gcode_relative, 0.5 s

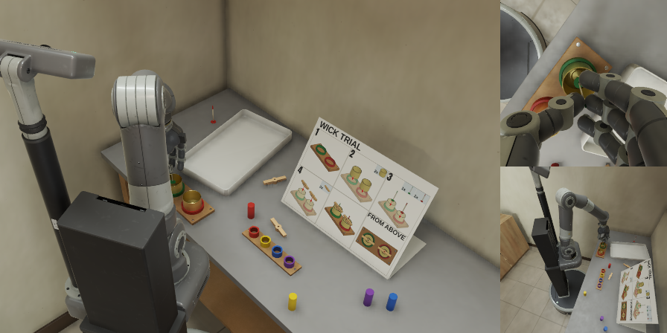R 429 148 123, 14 2 -99, 98 13 14, 0, tips 0 -11 175, 30 4 177, 0 11 178, -30 4 177. Base. Camera -742 -513 1339, 70 24 -68, 33 -94 1

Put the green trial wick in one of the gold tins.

G91 G1 X0.1 Y-0.6 Z-28.5 A0.1 B-0.2 C0.0 S0.0
M100 (thumb) 0.0 -1.2 0.6
M100 (middle) 0.0 2.2 1.3
